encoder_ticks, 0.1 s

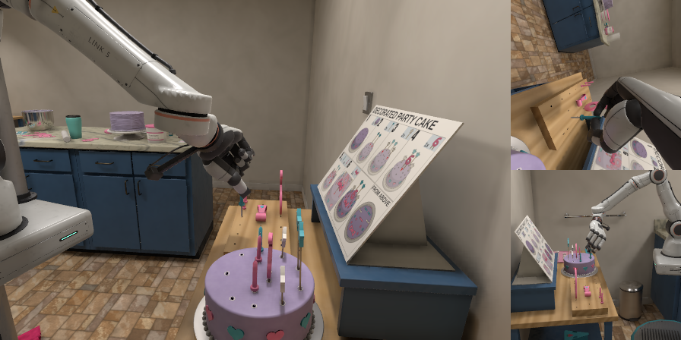R joints -8 18 109 -94 -74 34, 585 272 1058, 46 41 -79, -57 82 9, 0, tips 24 52 154, 26 78 157, 9 62 100, -14 58 89, -31 56 80. Torso joints 571. Camera 827 -351 1306, -32 91 -28, 94 33 2
1962,2258,3287,977,1206,2433,0,24,52,154,26,78,157,9,62,100,-14,58,89,-31,56,80,571

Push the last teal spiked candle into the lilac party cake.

2023,2285,3206,950,1090,2494,0,25,54,154,26,76,157,9,62,100,-15,58,89,-30,56,80,571
